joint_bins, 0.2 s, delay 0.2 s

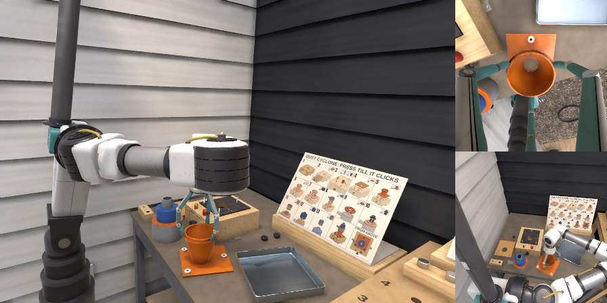R joints 113 65 -106 128 -87 84 21, 390 -217 115, 0 0 -100, -77 -64 1, 106, tips 0 -60 199, 51 30 200, -51 30 200. Torso joints 239. Base. Camera -25 -962 579, 55 81 -22, 83 -56 4

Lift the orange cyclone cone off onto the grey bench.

132 128 131 128 133 132 127 164 128 127 128 130 129 128 127 129 128 128 128 128 128
